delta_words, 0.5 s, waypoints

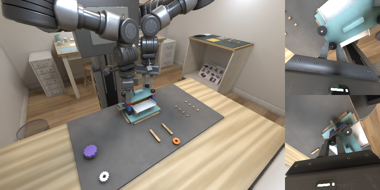R -60 373 475, 0 100 0, -13 0 99, 23. L 31 372 595, 0 100 1, -98 0 21, 24. Base. Camera 497, 1 59 80, 100 -1 0

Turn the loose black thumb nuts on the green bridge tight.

R right 1 ccw 69 open 11 L left 1 near 2 ccw 69 open 15 B500500500
